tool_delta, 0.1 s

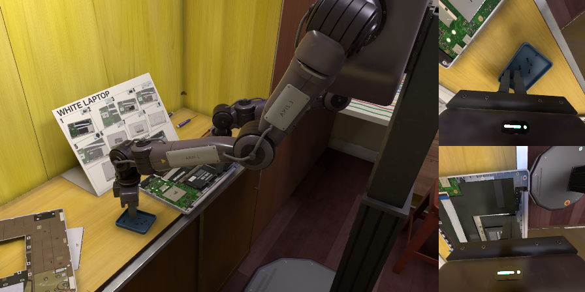R 36 713 973, 0 100 0, 84 0 -54, 0. L -223 725 747, 0 100 0, 18 0 -98, 8. Base. Camera 1501, 3 54 84, 100 -5 0

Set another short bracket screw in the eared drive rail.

R500500502500500500501 L500500500500500500498 B500500500
